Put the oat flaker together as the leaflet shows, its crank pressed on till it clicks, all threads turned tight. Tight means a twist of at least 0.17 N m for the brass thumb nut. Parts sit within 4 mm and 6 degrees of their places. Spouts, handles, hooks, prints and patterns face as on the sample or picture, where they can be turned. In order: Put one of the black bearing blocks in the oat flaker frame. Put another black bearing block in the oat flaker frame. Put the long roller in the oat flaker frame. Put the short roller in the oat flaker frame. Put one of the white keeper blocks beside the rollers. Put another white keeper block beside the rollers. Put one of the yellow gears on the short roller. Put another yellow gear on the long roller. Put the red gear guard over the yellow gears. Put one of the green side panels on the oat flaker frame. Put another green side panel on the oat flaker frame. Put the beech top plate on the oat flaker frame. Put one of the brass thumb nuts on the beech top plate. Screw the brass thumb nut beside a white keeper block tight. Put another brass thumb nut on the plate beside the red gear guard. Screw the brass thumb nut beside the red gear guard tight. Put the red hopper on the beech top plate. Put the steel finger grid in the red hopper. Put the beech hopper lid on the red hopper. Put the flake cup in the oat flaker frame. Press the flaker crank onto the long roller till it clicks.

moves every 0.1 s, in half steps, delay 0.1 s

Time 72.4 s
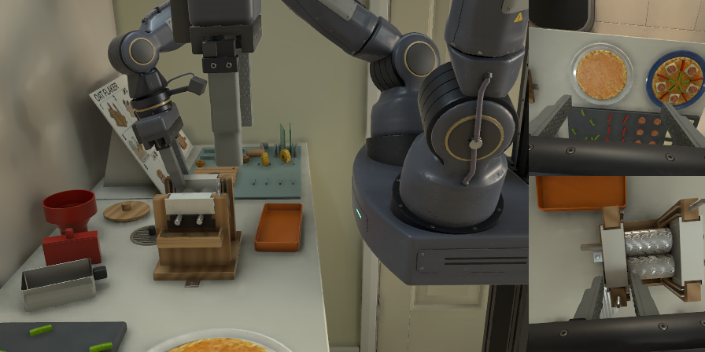C521 R459586475526597499496500400033e500497520 L493538364500600500496500400110e564468395

R537448526498498500514
R555462551499496502500
R567482572499494504500
R565498589499494506500
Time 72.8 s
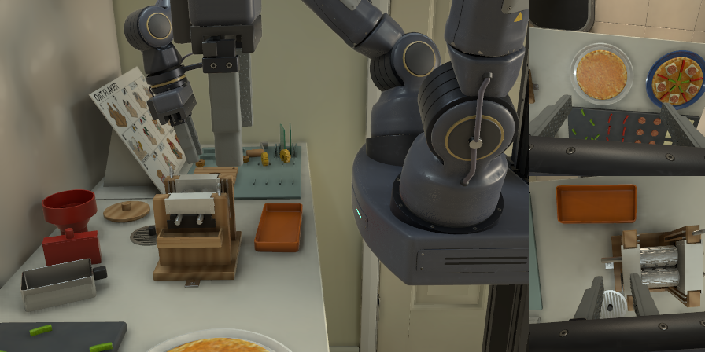C521 R469578484524597499499499400044e509487531 L493538364500600500496500400110e564468395

R558504597498492509500
R550508599498492509500
R545510602499492506500
R539512604499492506500
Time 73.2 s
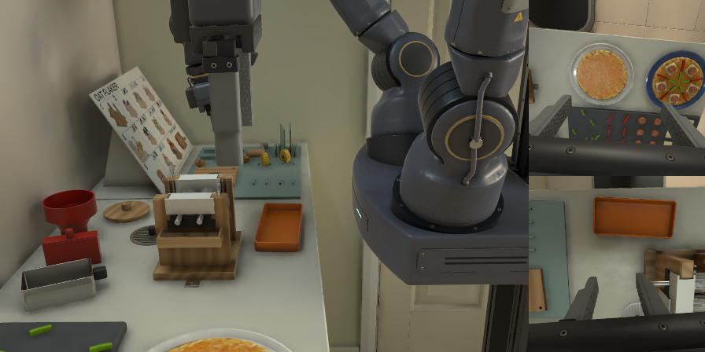C521 R480580504518598499504498400047e522479544 L493538364500600500496500400110e564468395

R536514607500492508500
R531514606500492508500
R530516606500492508500
R525518605499492506500
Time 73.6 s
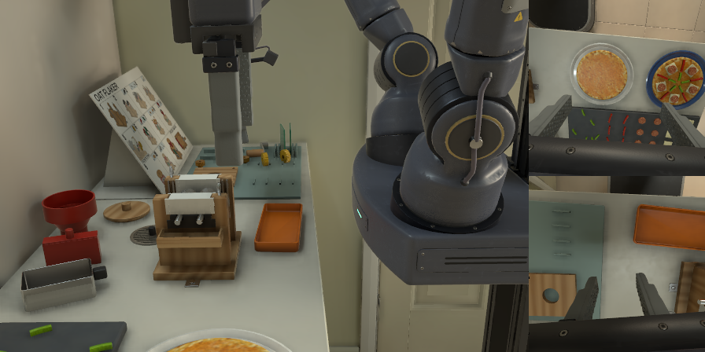C521 R486583525512599499510498401047e534476553 L493538364500600500496500400110e564468395

R524518609500492508500
R522518608500492508500
R519520606500492508500
R517524605500492508500
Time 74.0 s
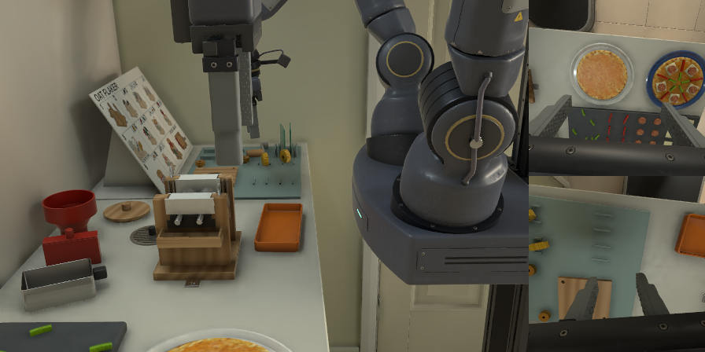C521 R491587548507600499516498401047e543475559 L493538364500600500496500400110e564468395

R515526605502492508500
R513530606502494508500
R511536604501494506500
R510544594501494504500
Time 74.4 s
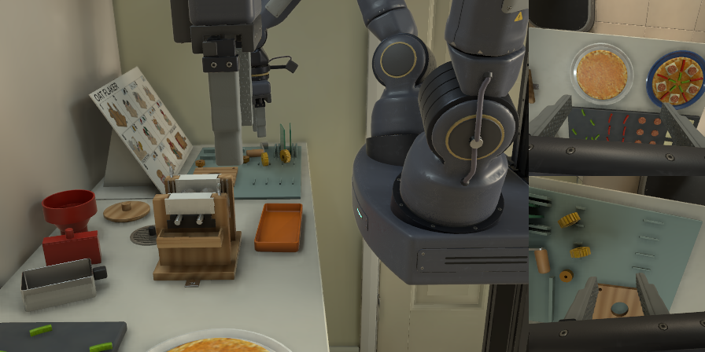C521 R493594570502600500521499402047e544477565 L493538365500600500496500400110e564468395

R507550581501496504500
R504546550
R503536520
R502518501
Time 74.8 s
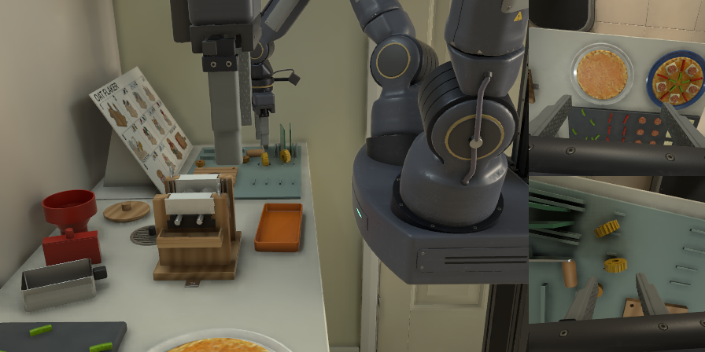C521 R494603581500600500523500403047e540482570 L493538365500600500496500400110e564468395

hold
hold
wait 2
R501500498
R501500496
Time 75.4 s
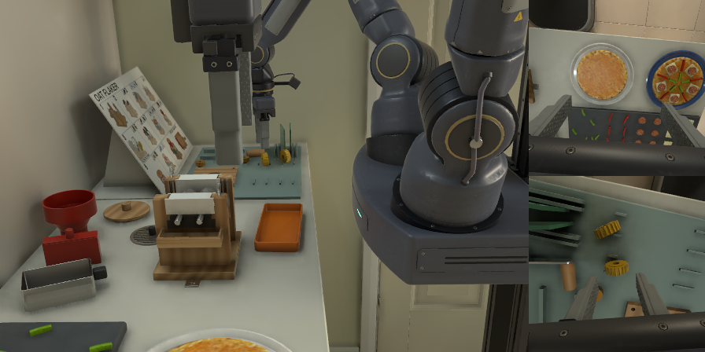C521 R494604581500600500523500403047e539483571 L493538365500600500496500400110e564468395

hold
hold
hold
R500508502
R500520502
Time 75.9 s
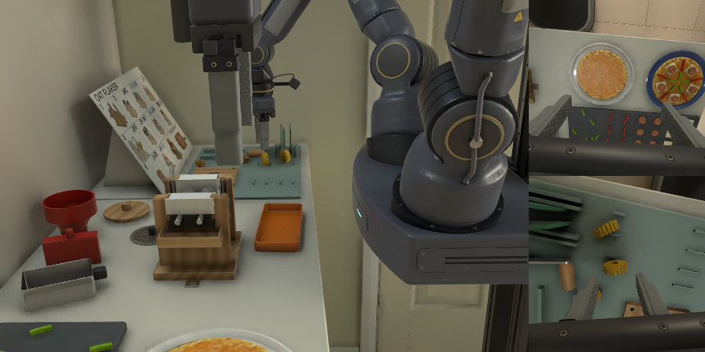C521 R494605581500600500523500403047e539483571 L493538365500600500496500400110e564468395

R500536502500498500500
R502544501e476528520
R502538501
R502526501
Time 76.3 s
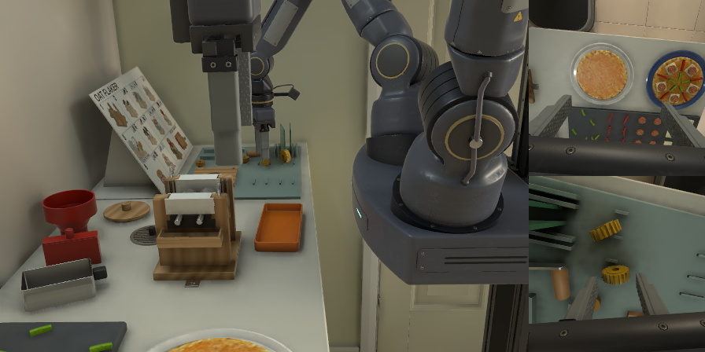C521 R494613581500600500524500403047e534488574 L493538365500600500496500400110e564468395

R502512500
hold
hold
R500498500500500500482
hold
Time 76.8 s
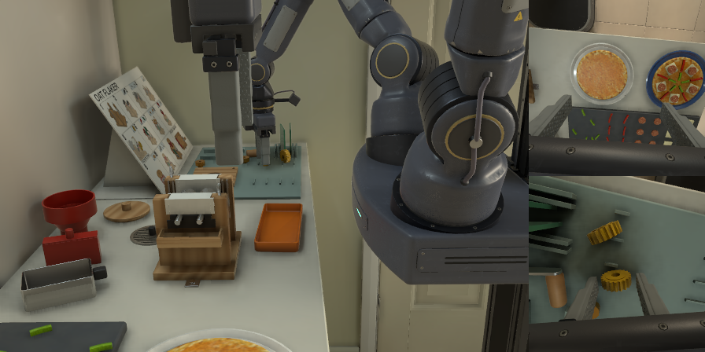C521 R494615581500600500524500403047e533489574 L493538365500600500496500400110e564468395

hold
hold
hold
hold
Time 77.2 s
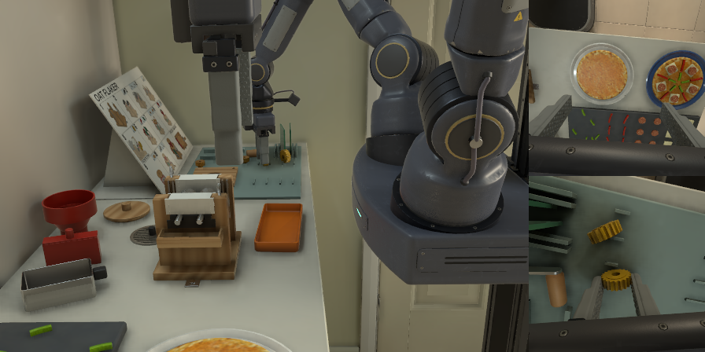C521 R493615581500600500524500403032e533489574 L493538365500600500496500400110e564468395

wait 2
R502484500
R502464500
R500436490500498500500
R497414478500494498500
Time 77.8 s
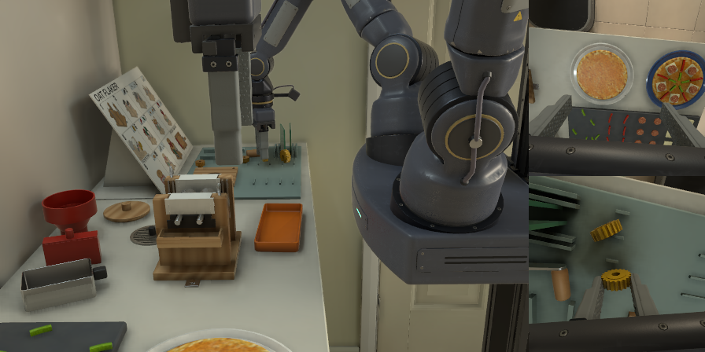C521 R493608581500600500524500403032e537485572 L493538365500600500496500400110e564468395

R495402462499490496500
R492402448499484496500
R489410435499480494500
R486416425499476494500
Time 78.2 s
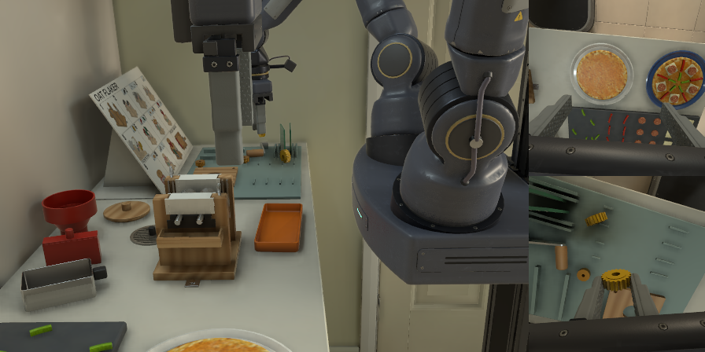C521 R491588570503600500534499406032e547476565 L493538365500600500496500400110e564468395

R484424417498474492500
R485432413498474492500
R484440407496474493500
R483446401496474493500
